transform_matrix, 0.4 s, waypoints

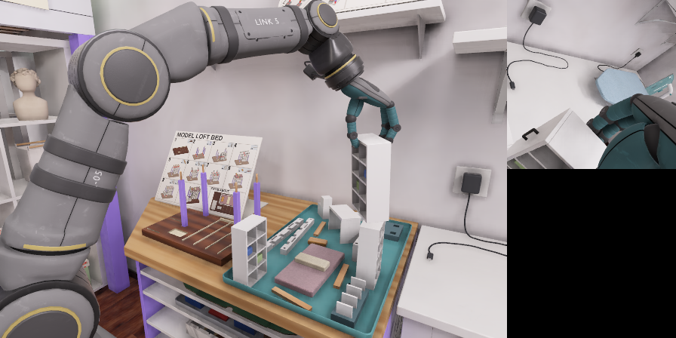R 519 -222 340, 1 -1 -100, 53 -85 1, 30, tips 13 16 104, 20 59 106, 5 58 105. Base. Camera -45 -349 438, 80 54 -26, 55 -83 -2
matrix: 0.848 0.530 0.005 0.519 0.530 -0.848 -0.009 -0.222 0.000 0.010 -1.000 0.340; gripper: 0.030; thumb: 0.013 0.016 0.104; index: 0.020 0.059 0.106; middle: 0.005 0.058 0.105
base: 0.000 0.000 0.000

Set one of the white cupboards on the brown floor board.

matrix: 0.492 0.870 0.013 0.487 0.871 -0.492 -0.010 -0.147 -0.002 0.016 -1.000 0.355; gripper: 0.027; thumb: 0.013 0.018 0.104; index: 0.020 0.057 0.105; middle: 0.005 0.058 0.106
